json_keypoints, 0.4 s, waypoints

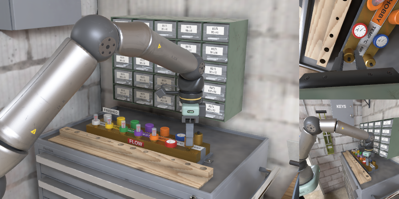R 605 -192 64, 0 0 -100, 88 47 0, 27. Camera -329 -656 493, 81 52 -28, 54 -84 0
{"arm": {"points": [605.0, -191.8, 184.2, 584.6, -202.9, 64.1, 626.3, -180.7, 64.2]}}

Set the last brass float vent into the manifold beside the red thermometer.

{"arm": {"points": [605.1, -191.8, 185.2, 594.0, -210.1, 65.2, 616.7, -173.2, 65.3]}}
